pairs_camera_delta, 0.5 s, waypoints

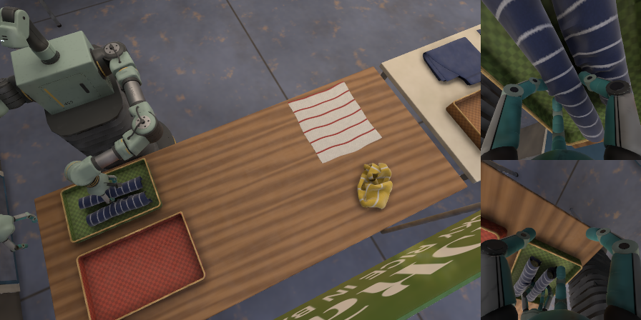R -804 266 1018, -1 37 93, -41 -85 34, 89, tips 0 -52 147, 45 26 147, -45 26 147. L -561 133 1187, 0 37 93, 41 85 -34, 45, tips 0 39 148, 19 -18 145, -18 -18 144. Base. Camera 1203, 1 -37 -93

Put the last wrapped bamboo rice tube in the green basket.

R: position x=+0 y=+0 z=+0 grip=-1 thumb thumb_x=+0 thumb_y=+0 thumb_z=+0 index index_x=+0 index_y=+0 index_z=+0 middle middle_x=+0 middle_y=+0 middle_z=+0 | L: position x=-9 y=-15 z=+18 rotation rx=+0.0 ry=+0.0 rz=+0.0 grip=-15 thumb thumb_x=+0 thumb_y=-20 thumb_z=-6 index index_x=-7 index_y=+11 index_z=-4 middle middle_x=+8 middle_y=+12 middle_z=-5 | base forward=+0 left=+0 turn_left=+0.0
